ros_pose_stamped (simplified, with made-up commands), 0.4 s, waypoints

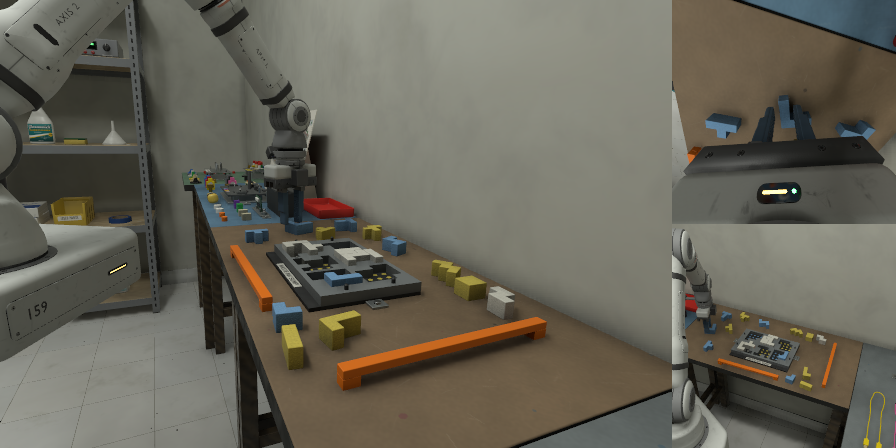R 397 403 34, 0 0 -100, 68 73 0, 27. Camera 583 -454 221, -9 97 -22, 99 10 2
pose: {position: {x: 0.3967, y: 0.4035, z: 0.0345}, orientation: {x: 0.364, y: 0.931, z: 0.001, w: 0.002}}
gripper: {position: 0.0268}

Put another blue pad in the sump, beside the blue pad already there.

pose: {position: {x: 0.3970, y: 0.4043, z: 0.0286}, orientation: {x: 0.365, y: 0.931, z: 0.002, w: 0.002}}
gripper: {position: 0.0102}
